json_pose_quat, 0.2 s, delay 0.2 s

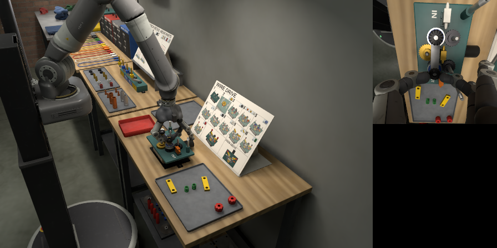R 441 -233 120, 0 0 -100, 100 -1 0, 20, tips 0 -23 158, 30 106 171, 0 20 160, -30 96 176. Base. Camera -6 -1231 863, 40 75 -52, 89 -47 1
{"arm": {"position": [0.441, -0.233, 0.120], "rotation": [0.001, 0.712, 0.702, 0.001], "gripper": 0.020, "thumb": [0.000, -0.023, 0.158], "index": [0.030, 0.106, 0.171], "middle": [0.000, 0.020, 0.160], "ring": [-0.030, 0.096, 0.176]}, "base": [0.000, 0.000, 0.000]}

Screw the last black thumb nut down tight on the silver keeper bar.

{"arm": {"position": [0.441, -0.233, 0.119], "rotation": [0.001, 0.563, 0.826, 0.002], "gripper": 0.025, "thumb": [0.000, -0.025, 0.158], "index": [0.030, 0.113, 0.167], "middle": [0.000, 0.023, 0.160], "ring": [-0.030, 0.108, 0.170]}}
